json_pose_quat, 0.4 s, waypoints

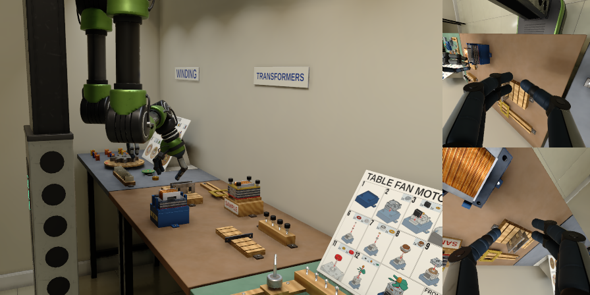R 294 91 972, 2 41 -91, -70 66 28, 51, tips 0 -35 146, 12 34 146, -12 33 146. L 244 402 992, 0 -64 -76, 0 76 -64, 12, tips 0 16 145, 12 -14 146, -12 -14 146. Base. Camera -216 -1375 1340, 44 88 -17, 90 -44 2
{"right": {"position": [0.294, 0.091, 0.972], "rotation": [0.086, -0.367, 0.907, 0.190], "gripper": 0.051, "thumb": [0.000, -0.035, 0.146], "index": [0.012, 0.034, 0.146], "middle": [-0.012, 0.033, 0.146]}, "left": {"position": [0.244, 0.402, 0.992], "rotation": [0.001, -0.001, 0.939, -0.343], "gripper": 0.012, "thumb": [0.000, 0.016, 0.145], "index": [0.012, -0.014, 0.146], "middle": [-0.012, -0.014, 0.146]}, "base": [0.000, 0.000, 0.000]}

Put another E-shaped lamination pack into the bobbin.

{"right": {"position": [0.320, 0.121, 0.973], "rotation": [0.159, 0.028, 0.921, 0.356], "gripper": 0.019, "thumb": [0.000, -0.019, 0.146], "index": [0.012, 0.020, 0.146], "middle": [-0.012, 0.019, 0.146]}, "left": {"position": [0.244, 0.403, 0.992], "thumb": [0.000, 0.015, 0.145]}, "base": [0.000, -0.001, 0.000]}
